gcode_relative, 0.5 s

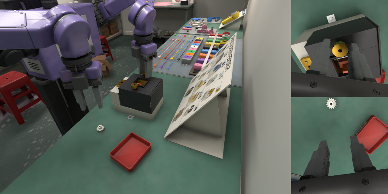R 413 -252 950, 0 0 -100, 84 55 0, 38. L 464 7 933, -1 1 -100, 89 -45 -1, 33. Base. Camera 729 -513 1244, -37 71 -60, 90 43 -5

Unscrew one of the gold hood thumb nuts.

T2 G91 G1 X0.0 Y-0.1 Z0.0 A-0.3 B0.0 C-64.1 S33.1
